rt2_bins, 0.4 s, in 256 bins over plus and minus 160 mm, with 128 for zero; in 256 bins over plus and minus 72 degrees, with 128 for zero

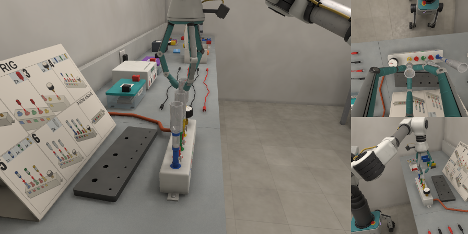R 585 -217 198, 0 0 -100, 52 85 0, 20, tips 0 -16 199, 14 8 199, -15 9 199. Camera 486 400 393, 17 -89 -41, -98 -19 1

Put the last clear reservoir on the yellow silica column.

0 127 128 124 128 128 128 247 128 128 128 128 128 128 128 128 128
